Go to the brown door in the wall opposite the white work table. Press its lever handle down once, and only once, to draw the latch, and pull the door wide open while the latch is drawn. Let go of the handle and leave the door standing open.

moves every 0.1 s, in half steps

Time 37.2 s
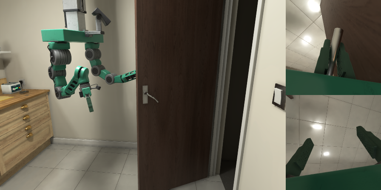C515 R413604528524594477530470410104e338589601 L501615641499596471550476417016e417579692

L468508611505512503500
L473506613505512503500
L478506613505512503500
L481506615505512503500
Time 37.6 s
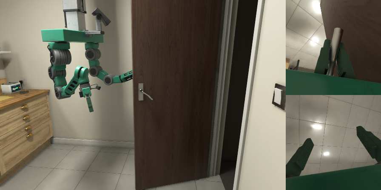C515 R413604528524594477530470410104e338589601 L495615663494596472539476411016e410582701

L485506617506512501500
L489506617506512501500
L494506616506512501500
L497506616506512501500
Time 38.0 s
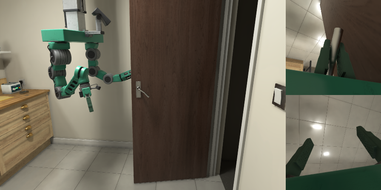C515 R413604528524594477530470410104e338589601 L493615685491596472526476407016e408580707

Re500502500 L501506611506510501500e501472527
L504506604506508501500
L505506584506506501500
L505506569508504502500
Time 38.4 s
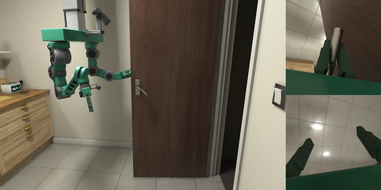C515 R413604529524594476530470410104e338590601 L493615705488596474515476404016e409574713

L506506545506500501500
L504504529507498499500
L509498513505496494500
L515490505502496486500
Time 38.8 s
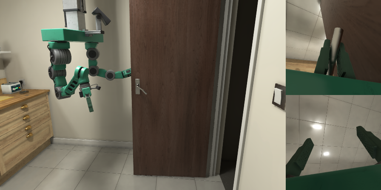C515 R413604529524594476530470410104e338590601 L494615712488596474511476404016e410573715

L524478500500500476500
L531468499500502471500
L531456499499506469500
L529450500501506470500
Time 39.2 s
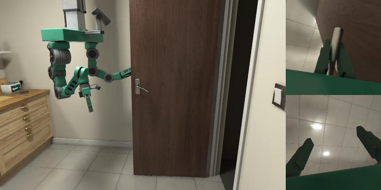C515 R413604528524594476530470410104e338590601 L498610711507595471503471404016e405579715

L521456503502504477500
L514468502503502484500
L509478504503500493500
L505486503
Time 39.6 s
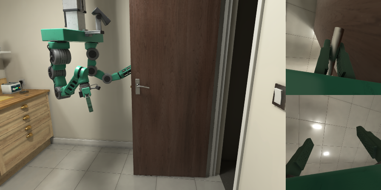C515 R413604528524594476530470410104e338590601 L501605711520593469494470405016e402581715

hold
hold
L505494504505494504534
L506492505
L503482508
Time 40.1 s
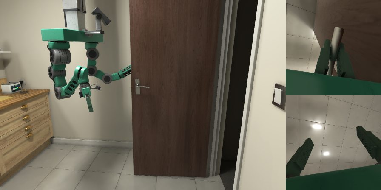C515 R413604528524594476530470410104e338590601 L501604711520593469494470405017e402581715

L499468513
L488450516501498503500
L483430523
L484418539
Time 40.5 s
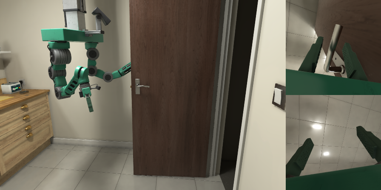C515 R413604528524594476530470410104e338590601 L500594714520593471496471404049e404577716

L486418553
L488428567
L489438575
L493454576
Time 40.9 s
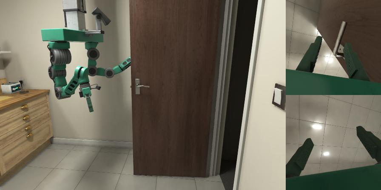C515 R413604528524594476530470410104e338590601 L497579727520594471496471404050e406566720

L495468571
L498484552
L499492535
L501498516
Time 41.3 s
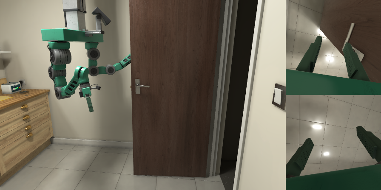C515 R413604529524594476530470410104e338590601 L496575738520594471496471404050e408560724

hold
L500500500
hold
hold
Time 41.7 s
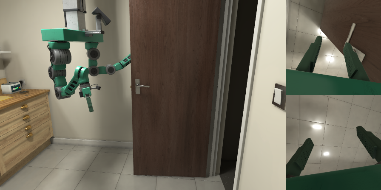C515 R413604528524594476530470410104e338590601 L497574739520594471496471404050e408560725

hold
hold
hold
hold
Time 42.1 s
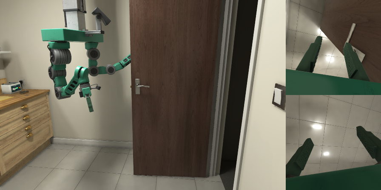C515 R413604528524594476530470410104e338590601 L496574739520594471496471404050e408560724

done
